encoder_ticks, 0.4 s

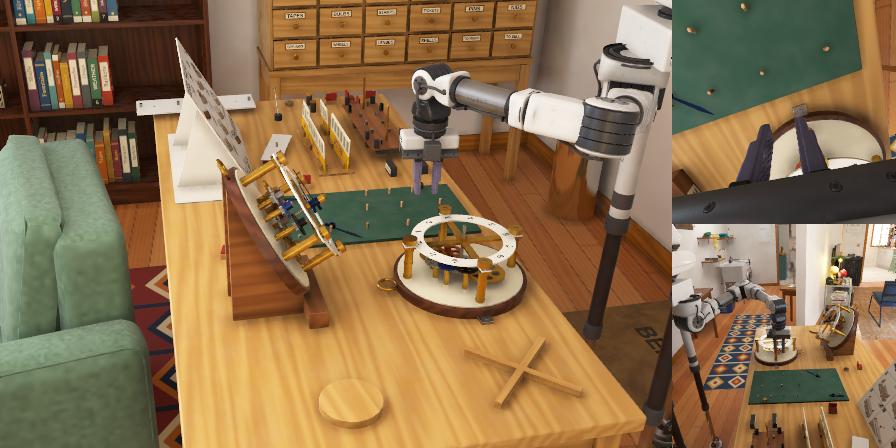R joints -62 101 87 121 79 87 34, 649 7 123, -1 1 -100, -100 5 1, 25. Torso joints 606. Base. Camera 1062 1468 848, -14 -87 -48, -99 14 2
1339,3201,3036,3428,2942,3040,2436,25,606,0,0,2048

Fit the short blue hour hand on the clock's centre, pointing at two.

1530,3210,3103,3257,2951,3009,2084,25,606,0,0,2048
